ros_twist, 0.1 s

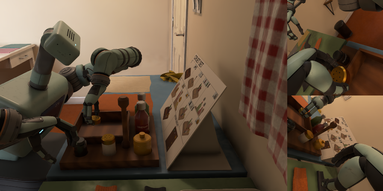R 417 -356 173, 38 14 -91, 52 79 33, 40, tips 13 13 104, 18 66 105, 4 65 105. L 385 -80 109, 0 1 -100, 12 99 1, 36, tips 13 -14 104, 18 -62 105, 3 -62 105. Base. Camera 671 -783 482, -15 92 -37, 99 15 -2

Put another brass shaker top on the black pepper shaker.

right_twist: {linear: {x: 0.000, y: 0.000, z: 0.000}, angular: {x: 0.00, y: 0.00, z: 0.00}}
right_gripper: {position: 0.040}
right_thumb: {thumb_x: 0.000, thumb_y: 0.000, thumb_z: 0.000}
right_index: {index_x: 0.000, index_y: 0.000, index_z: 0.000}
right_middle: {middle_x: 0.000, middle_y: 0.000, middle_z: 0.000}
left_twist: {linear: {x: -0.041, y: -0.172, z: -0.006}, angular: {x: -0.02, y: 0.03, z: -0.12}}
left_gripper: {position: 0.021}
left_thumb: {thumb_x: 0.000, thumb_y: 0.000, thumb_z: 0.000}
left_index: {index_x: 0.000, index_y: 0.000, index_z: 0.000}
left_middle: {middle_x: 0.000, middle_y: 0.000, middle_z: 0.000}
cmd_vel: {linear: {x: 0.000, y: 0.000}, angular: {z: 0.00}}
